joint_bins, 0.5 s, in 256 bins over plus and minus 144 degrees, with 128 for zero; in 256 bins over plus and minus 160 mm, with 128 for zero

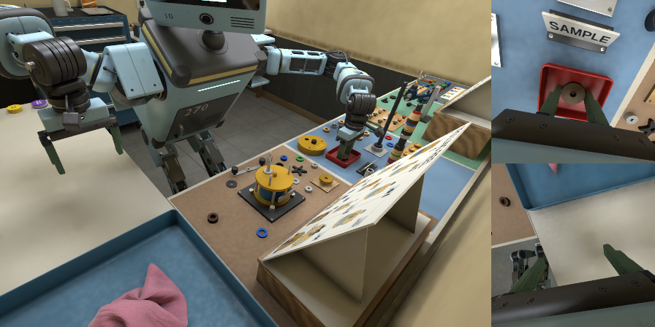R joints 68 128 -22 131 124 -82 20, 295 -439 211, 0 0 -100, 0 -100 0, 110. L joints 123 59 -95 104 -92 84 -136, 516 331 18, 0 0 -100, 0 -100 0, 43. Torso joints 290. Base. Camera 862 -513 577, -57 55 -61, 66 75 6

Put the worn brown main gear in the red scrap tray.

128 128 128 128 128 128 128 255 128 128 128 128 128 128 128 128 128 128 128 128
